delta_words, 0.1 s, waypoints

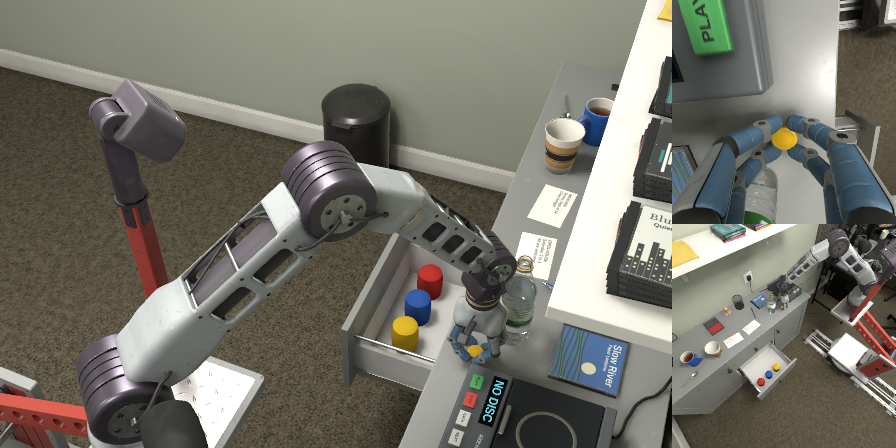R 224 1238 932, 1 100 0, -88 1 48, 2, tips 19 -8 146, 18 10 145, -18 11 146, -18 -11 146. Camera 1724, -2 69 72, 100 3 0

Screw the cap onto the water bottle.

R right 2 up 30 tipaway 0 close 2t499507497i500491497m500491496r500510496
